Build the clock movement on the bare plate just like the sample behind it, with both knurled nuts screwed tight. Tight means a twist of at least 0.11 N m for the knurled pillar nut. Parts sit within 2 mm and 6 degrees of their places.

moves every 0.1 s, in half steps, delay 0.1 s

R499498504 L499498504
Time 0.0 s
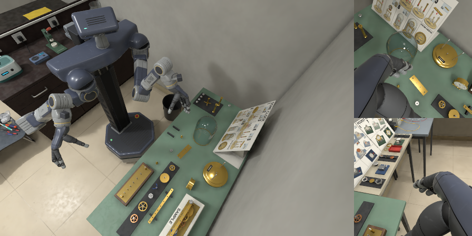C558 R405691317553576462438504422096t515488623i521606624m504606625r487607622l472604602e335700361 L518687377491572431415459468096t515512623i521394624m504394625r487393622l472396602e463706419

B501497500
B502488501
B504476501
B505464501
R493504492 L493500492 B507455502
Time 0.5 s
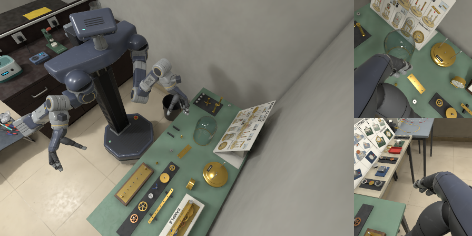C558 R401690310552576462438504422096t515488623i521606624m504606625r487607622l472604602e331700353 L515686370491572431415458468096t515512623i521394624m504394625r487393622l472396602e459706411

B508449503
B509446502
B509445502
B508448502
B507454502
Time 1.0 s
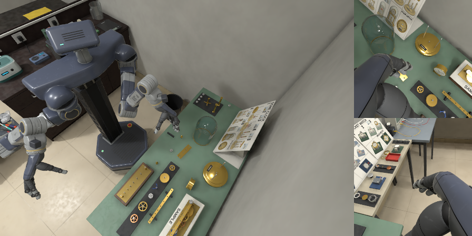C558 R390691285553576463438504421096t515488623i521606624m504606625r487607622l472604602e321700332 L503687346492572431415459467096t515512623i521394624m504394625r487393622l472396602e448706391

B506462502
B504472502
B502484501
hold
hold
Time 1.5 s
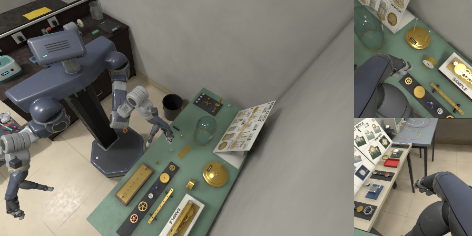C558 R383691271553576463439504421096t515488623i521606624m504606625r487607622l472604602e313700314 L496687333492572431415459466096t515512623i521394624m504394625r487393622l472396602e440706375

hold
hold
hold
hold
hold
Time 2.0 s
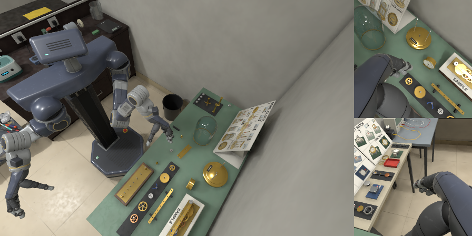C558 R383691271553576463439504421096t515488623i521606624m504606625r487607622l472604602e313700315 L496687333492572431415459466096t515512623i521394624m504394625r487393622l472396602e440706375

hold
hold
L501498504
L505494503499500496500
L512490507498500492500
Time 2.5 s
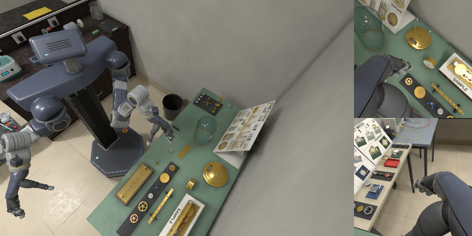C558 R383691271553576463439504421096t515488623i521606624m504606625r487607622l472604602e313700315 L496686334493572431415459466096t515512623i521394624m504394625r487393622l472396602e440706375

L522484512497502490500e522504504
L530478516498502486500e533504507
L537472518497502482500e538506509
L542466523497502476500e543508512
R499500502 L547462525498502471500e548508515
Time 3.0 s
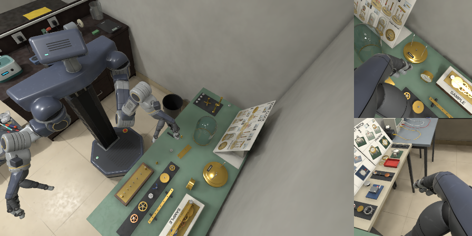C558 R383691271553576463439504421096t515488623i521606624m504606625r487607622l472604602e313700315 L504681336501571429410470469096t515512623i521394624m504394625r487393622l472396602e447706376

L548458529499504469500e554510519
L552454533500506466500e562510525
L553452538504506463500e566510530
L552452541507506460500e570512538
L548450540510506457500e572514545
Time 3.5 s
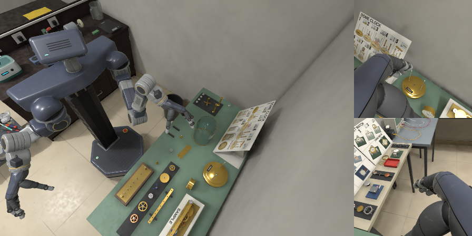C558 R383691271553576463439504421096t515488623i521606624m504606625r487607622l472604602e313701315 L519669344520569430404500473096t515512623i521394624m504394625r487393622l472396602e462709382

L544452541513506454500e572514553
L539458540517508453500e570514560
L535466540522510454500e571516570
L530474539528510454500e570512579
L527484536531510457500e563514585
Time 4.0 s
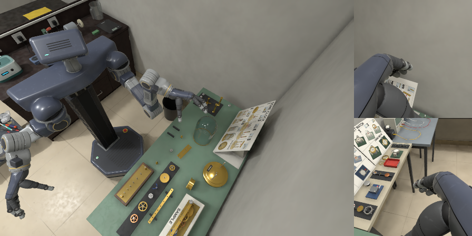C558 R383691271553576463439504421096t515488623i521606624m504606625r487607622l472604602e313701315 L531658355545566439412545484096t515512623i521394624m504394625r487393622l472396602e482712397

L525494534534510461500e556514590
L524504537535510462500e553508601
L523510541532508467500e547506607
L523516549530506474500e537504608
L523520556526504482500e528500608
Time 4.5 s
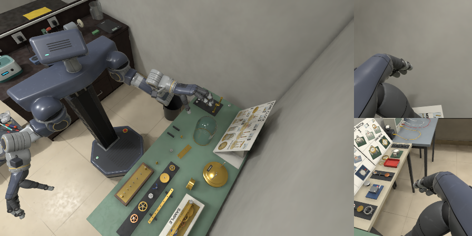C558 R383691271553576463439504421096t515488623i521606624m504606625r487607622l472604602e313701315 L539658365564563456433574510096t515512623i521394624m504394625r487393622l472396602e498714423

L521522563523504485500e519494613
L520524567520502490500e512492616
L517528572519500494500e502488612
R499498502 L516532573518498497500e493486609
L512538574517498501500e483486611
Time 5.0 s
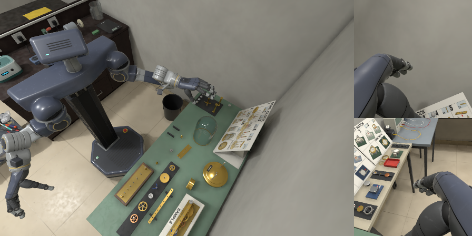C558 R383691271553576463439504421096t515488623i521606624m504606625r487607622l472604602e313701315 L545665382570564469442577527096t515512623i521394624m504394625r487393622l472396602e503713453

L508544575516498504500e474486608
L505550574517498507500e467486604
L501554573516498510500e460486596
L497558572514496512500e455486587
L494560571513496515500e449486582
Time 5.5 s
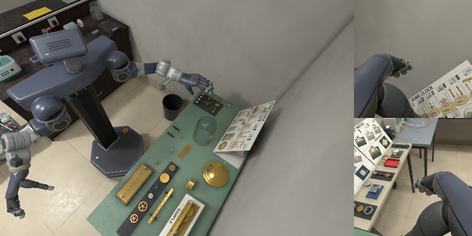C558 R383691272553576463439504421096t515488623i521606624m504606625r487607622l472604602e313701315 L547679402567571481437569537096t515512623i521394624m504394625r487393622l472396602e495709482

L489558568511496516500e447486574
L485558567509494516500e445488567
L483556562509494516500e446488558
L480552558507496517500e445488552
L479548554505496515500e445488546
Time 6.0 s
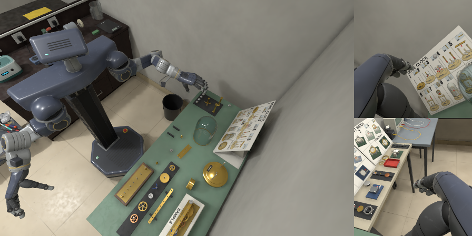C558 R383691272553576463439504421096t515488623i521606624m504606625r487607622l472604602e313701315 L544696420557582491427555539096t515512623i521394624m504394625r487393622l472396602e480706502

L479544548503494516500e449490540
L477542542503494516500e455490532
L478536538502496514500e459492525
L481530533500496513500e463494522
L481524527499496511500e468494518
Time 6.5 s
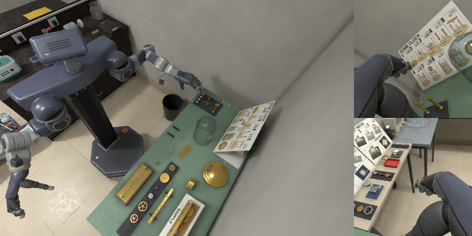C558 R383691272553576463439504421096t515488623i521606624m504606625r487607622l472604602e313701315 L538708432546589495418544537096t515512623i521394624m504394625r487393622l472396602e467704512

L484520522500498506500e472494512
L488514516500498506500e480496510
L493508511e490496503
hold
hold
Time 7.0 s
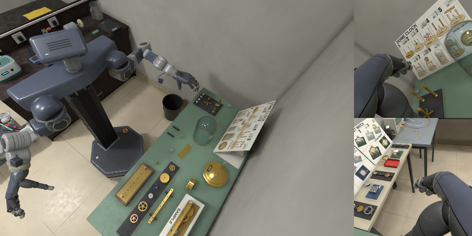C558 R383691272553576463439504421096t515488623i521606624m504606625r487607622l472604602e313701315 L535712437540591496415539535096t515512623i521394624m504394625r487393622l472396602e460703515

hold
hold
hold
L497498503
hold
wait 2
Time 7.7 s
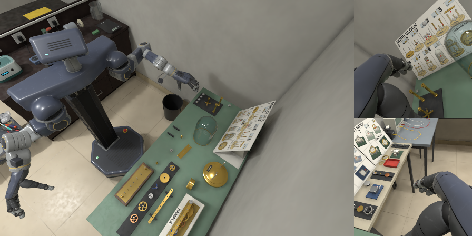C558 R383691272553576463439504421096t515488623i521606624m504606625r487607622l472604602e313701315 L535712437540591496415539535096t515512623i521394624m504394625r487393622l472396602e460703516

L498500501
Ri501500500r500492501l500499501
Ri502500500m501500500r500462496l502480507
Rm502500500r502437471l505448498
Ri502500500r502448450l507438471
Rr502475452l505460452
Rr501496474l502487464
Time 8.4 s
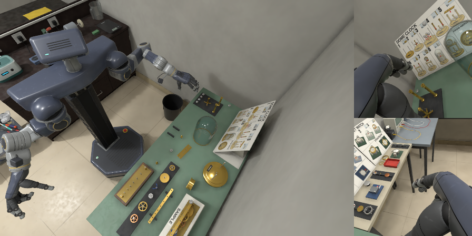C558 R383691272553576463439504421096t515488623i524605624m506606625r489540575l479538577e313701315 L534712437540591496415539535096t515512623i521394624m504394625r487393622l472396602e460703516

Rl500500483
Rl500501496
R508506506500498500500r500500498l500501497
R527516513499494502500r500500499
R548528519499490504500
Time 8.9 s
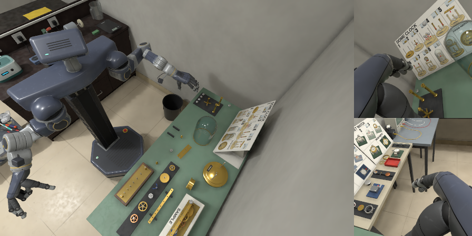C558 R386692273553576464440503420096t515488623i524605624m506606625r490540566l478539560e314701313 L534712437540591496415539535096t515512623i521394624m504394625r487393622l472396602e460703516

R566538524500488506500
R580544528498486507500e531476464
R584546531498484507500e525436472
R585548533498484509500e533430465
R585548533498482509500e551432460
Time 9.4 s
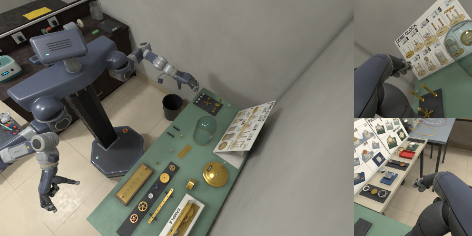C558 R405703279552579469450499413096t515488623i524605624m506606625r490540566l478539560e320695306 L535712437540591496415539535096t515512623i521394624m504394625r487393622l472396602e460703516

R580546530498478509500t500508501i500489501m500492500e556450462
R569540527498474513500t500512501i500485501m500488500e557476466
R561534521496470516500t500512501i500487500m500488500e546492472
R554530519496468516500t500507500i500496500m500489500e540496480
R549528519496466516500t500506500i500497500m500495500e533494486
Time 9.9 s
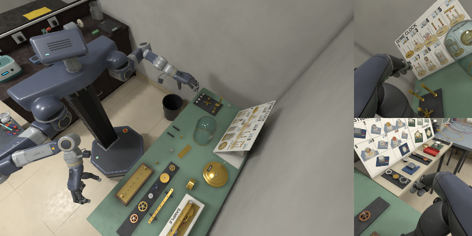C558 R425715286548585479472492404076t515500624i524590625m506594625r490540566l478539560e335684296 L535712437540591496415539535096t515512623i521394624m504394625r487393622l472396602e460703516

R549528519496466516500t500502500m501500500
R549526519498468515500t500509501i500494500m500498500r500500499l501500499
R549526519498468515500t500501500i499500500m500499500r500501500l501500500
R549526517496466516500t500507500i500497500m500495500r500500499l501500499
R549526517496466516500t500498500i500502500m500499500r500500501l500500501e536494489
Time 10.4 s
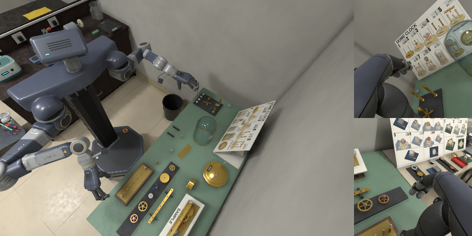C558 R439723291540591490505488401066t515507625i523587625m506589625r490540566l479539559e345683292 L535712437540591496415539535096t515512623i521394624m504394625r487393622l472396602e460703516

R549526519496468516500t500498500e540492488
R549526519496468516500e543494489
R549528519496466516500m500501500e546500493
R549528519496466516500r500500499l500500499e548500494
R551528518496468516500e550500493
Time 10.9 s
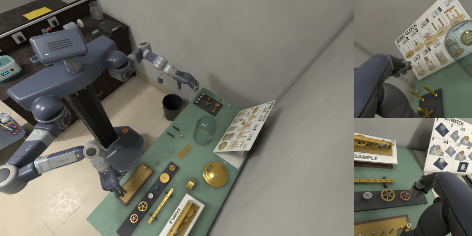C558 R453731296526596498538488408067t515506625i524588625m506588625r490540567l479539560e356682289 L535712437540591496415539535096t515512623i521394624m504394625r487393622l472396602e460703516

R551526518496468516500e548500494
R554530521496468516500e555504496
R561534523496468514500e562506498
R571538527497472511500e578510504
R578544529499478511500e588518509
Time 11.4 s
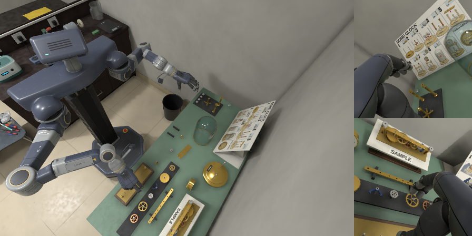C558 R468740302512599500565493424067t515506625i524588625m506588625r490540566l478539559e372683288 L535712437540591496415539535096t515512623i521394624m504394625r487393622l472396602e460703516

R584548531498482509500e594524515
R587548532498484507500e594530522
R585546533497486505500e590528527
R578546531497486505500e581526532
R569540527499486504500e573524534
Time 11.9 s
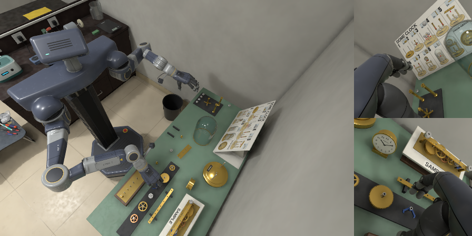C558 R494755311502600500578499437067t515506625i524588625m506588625r490540566l478539559e401690294 L535712437540591496415539535096t515512623i521394624m504394625r487393622l472396602e460703516

R554528519499490502500
R531518512499494502500
R512506505
hold
hold
